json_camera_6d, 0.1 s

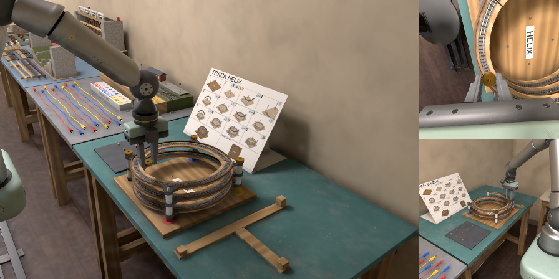R -173 60 1043, -3 90 44, 85 -21 49, 25. Base. Camera 691, 3 -89 -45
{"arm": {"position": [-0.173, 0.060, 1.043], "rotation": [-0.531, -0.389, 0.753, 0.847, -0.214, 0.487], "gripper": 0.025}, "base": [0.000, 0.000, 0.000]}

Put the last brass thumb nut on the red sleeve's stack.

{"arm": {"position": [-0.137, 0.078, 1.007], "rotation": [-0.757, -0.309, 0.576, 0.653, -0.324, 0.685], "gripper": 0.001}, "base": [0.000, 0.000, 0.000]}
